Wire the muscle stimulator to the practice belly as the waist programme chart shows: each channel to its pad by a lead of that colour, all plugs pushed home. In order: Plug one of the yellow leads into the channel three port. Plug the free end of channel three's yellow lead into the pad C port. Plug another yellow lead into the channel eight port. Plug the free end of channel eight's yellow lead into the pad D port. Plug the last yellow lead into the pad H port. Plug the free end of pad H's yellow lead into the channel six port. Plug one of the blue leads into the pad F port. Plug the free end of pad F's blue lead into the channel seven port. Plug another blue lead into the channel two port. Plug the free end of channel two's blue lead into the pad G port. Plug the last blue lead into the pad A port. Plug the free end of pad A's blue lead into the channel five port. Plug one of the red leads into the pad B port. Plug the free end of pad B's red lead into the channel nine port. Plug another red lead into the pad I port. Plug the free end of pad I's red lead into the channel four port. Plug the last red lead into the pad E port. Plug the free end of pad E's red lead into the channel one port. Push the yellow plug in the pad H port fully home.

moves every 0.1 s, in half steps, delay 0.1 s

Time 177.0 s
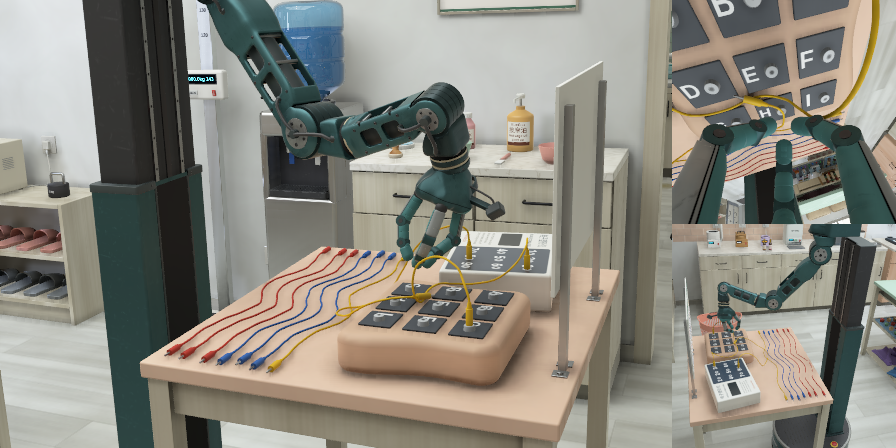C514 R527603588469595506415475453020t500482652i516509653m484509652e486556624

R467512470554494457500
R475516480552498453500
R481520489542500446500
R487522498529504440500
R488520506516508435500
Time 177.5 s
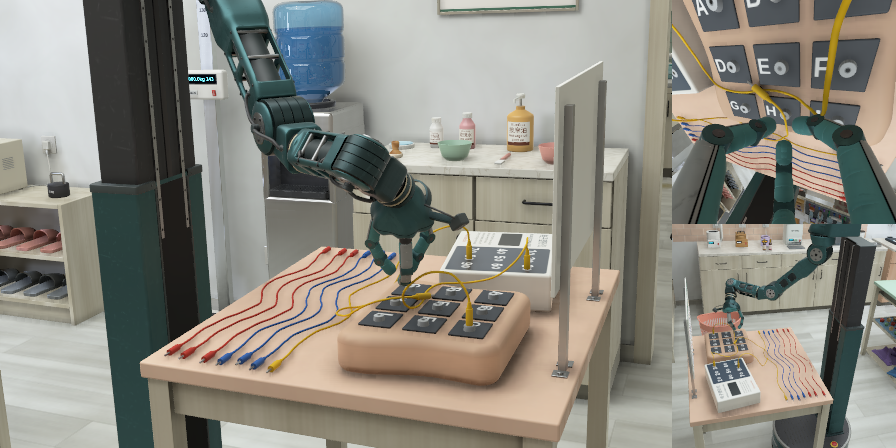C514 R522608585512589543420534452020t500482652i516509653m484509652e473552611

R488518514510512434500
R487516518503514439500
R486514520502516448500
R491510516503514461500
R496508509505512472500
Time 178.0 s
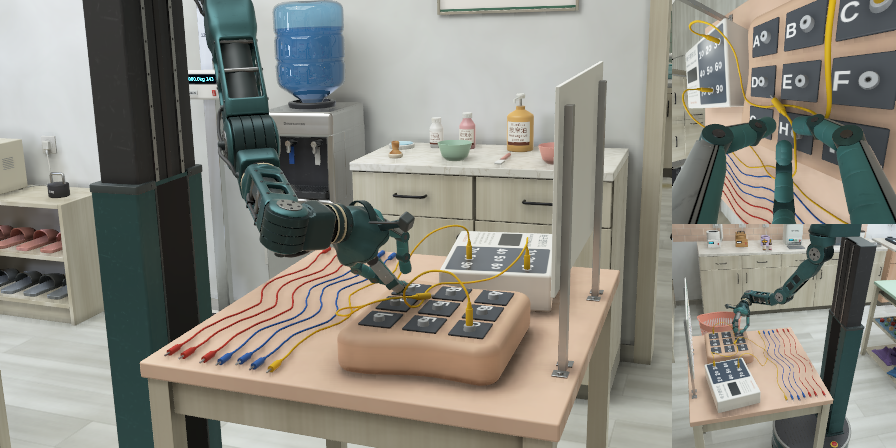C514 R520611589559569542442572463020t500482652i516509653m484509652e461560617

R499504504503508485500
hold
hold
hold
R510494514493500510500
R519484528488504521500
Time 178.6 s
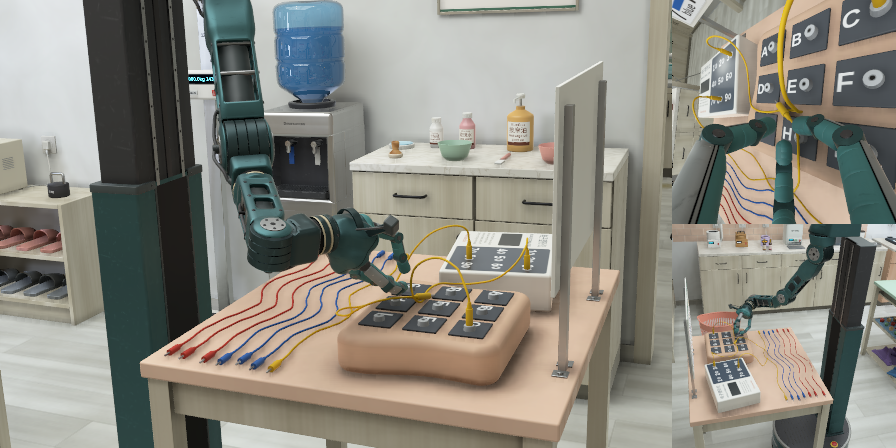C514 R520611589564565541445576465020t500482652i516509653m484509652e460562621

R524480539486506527500
R529478542483506532500
R535482541478508538500
R539498525475508539500
R537520506478506536500
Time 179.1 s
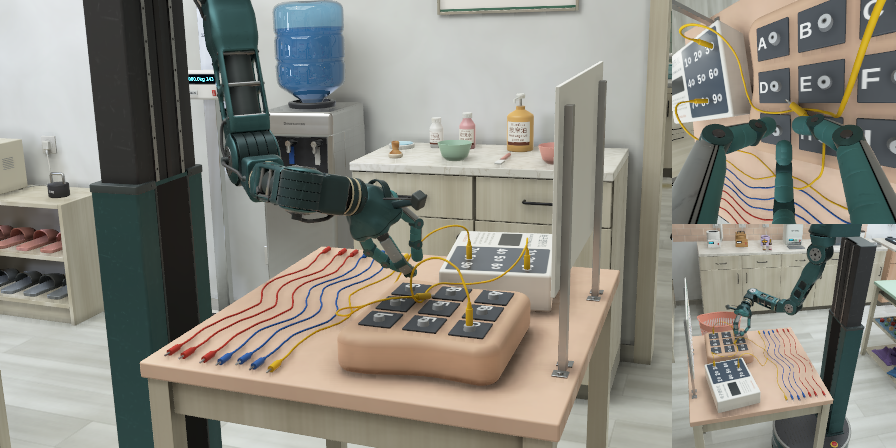C514 R527607599543587525424550458020t500482652i516509653m484509652e462569637

R526542491488502521500
R510552485499500502500
R499542487509500484500
R495524494513500470500
R493512495518500464500
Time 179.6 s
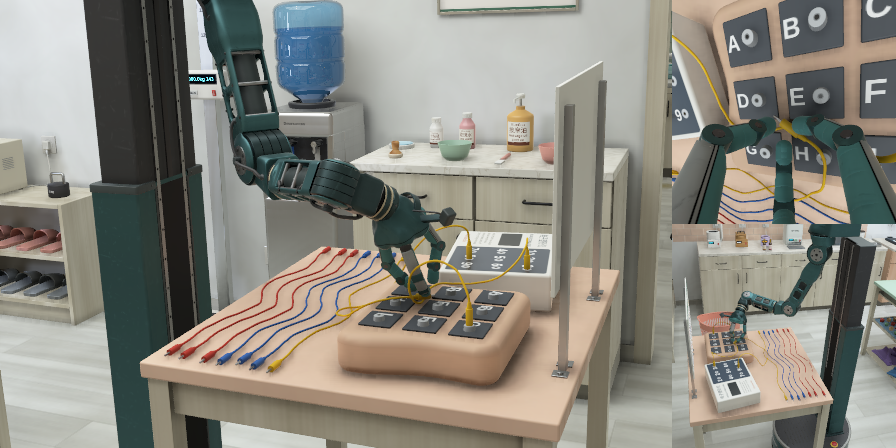C514 R531617597538590522421544458020t500482652i516509653m484509652e464568635

R492510497519500462500
R495510497518500464500
R497510498517500468500
R497510498514500476500
R497512501509500484500
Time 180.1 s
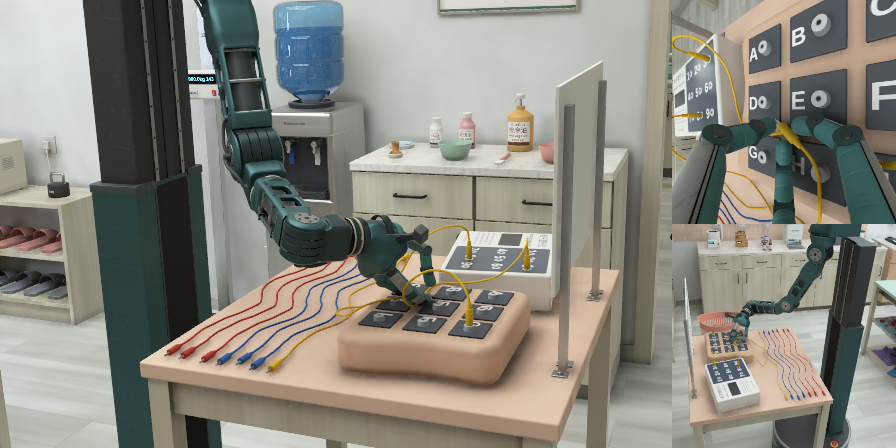C514 R530619596564568534440573468019t500482652i515509652m484509652e462565626

R499510502505500493500
hold
R501510503t500504499i497498499m504498499
R501512503t500507497i493496497m508496496
Rt500509496i490494495m511494495
